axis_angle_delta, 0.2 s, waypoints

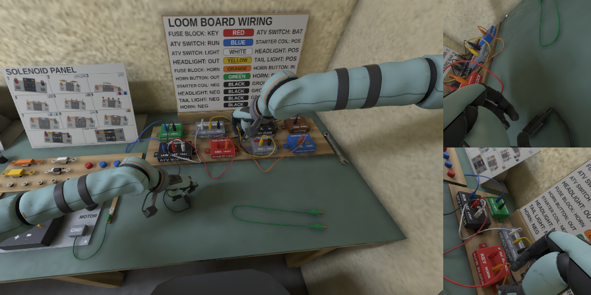R 490 -95 183, 0 0 -100, 86 51 0, 13, tips 13 22 104, 12 57 105, 5 36 62. L 398 84 16, 0 0 -100, -47 89 0, 10, tips 14 -23 90, 15 -56 92, 5 -37 63. Base. Head -5 43. Camera 121 -7 546, 66 -6 -74, -9 -100 1

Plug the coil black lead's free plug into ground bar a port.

right position: 0.0 0.0 0.0; rotation: 0.29 -0.94 -0.20 0.1; gripper: 1.3; thumb: 0.0 0.0 0.0; index: 0.0 0.0 0.0; middle: 0.0 0.0 -0.1
left position: -0.1 0.0 -1.5; rotation: 0.24 -0.75 0.62 0.1; gripper: 1.1; thumb: 0.0 0.0 0.0; index: 0.0 0.0 0.0; middle: 0.0 0.0 0.0
base: 0.0 0.0 0.0
